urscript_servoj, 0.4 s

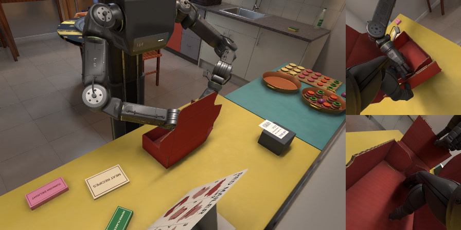R joints 37 30 -64 87 74 -55 -50, 442 -42 13, 0 1 -100, 4 100 1, 75, tips 12 -7 104, 17 82 105, 3 80 104, -10 81 102, -23 81 89. L joints 48 40 -66 108 70 -67 -24, 428 66 123, -1 12 -99, -12 99 12, 8, tips 16 -18 92, 17 -42 90, 5 -37 54, -9 -37 48, -18 -35 43. Torso joints 804. Base. Camera 915 -618 718, -56 57 -61, 66 74 8
servoj([0.6371, 0.5280, -1.1102, 1.5129, 1.2964, -0.9527, -0.8756]) # right
rq_move(18) # right
set_thumb([0.012, -0.007, 0.104]) # right
set_index([0.017, 0.082, 0.105]) # right
set_middle([0.003, 0.080, 0.104]) # right
set_ring([-0.010, 0.081, 0.102]) # right
set_little([-0.023, 0.081, 0.089]) # right
servoj([0.8318, 0.6896, -1.1501, 1.8907, 1.2290, -1.1614, -0.4272]) # left
rq_move(228) # left
set_thumb([0.016, -0.018, 0.092]) # left
set_index([0.017, -0.042, 0.090]) # left
set_middle([0.005, -0.037, 0.054]) # left
set_ring([-0.009, -0.037, 0.048]) # left
set_little([-0.018, -0.035, 0.043]) # left
set_torso([0.804])
set_base([0.000, 0.000, 0.0000])

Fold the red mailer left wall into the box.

servoj([0.6339, 0.5176, -1.1189, 1.4873, 1.2900, -0.9506, -0.8850]) # right
rq_move(66) # right
set_thumb([0.013, -0.001, 0.105]) # right
set_index([0.017, 0.079, 0.106]) # right
set_middle([0.003, 0.080, 0.105]) # right
set_little([-0.023, 0.082, 0.089]) # right
servoj([0.7094, 0.9267, -0.9715, 1.9191, 1.5856, -0.9815, -0.7631]) # left
rq_move(160) # left
set_thumb([0.012, -0.009, 0.090]) # left
set_index([0.014, -0.064, 0.091]) # left
set_middle([0.005, -0.037, 0.061]) # left
set_ring([-0.009, -0.034, 0.054]) # left
set_little([-0.018, -0.033, 0.047]) # left
set_base([0.000, 0.000, 0.0001])
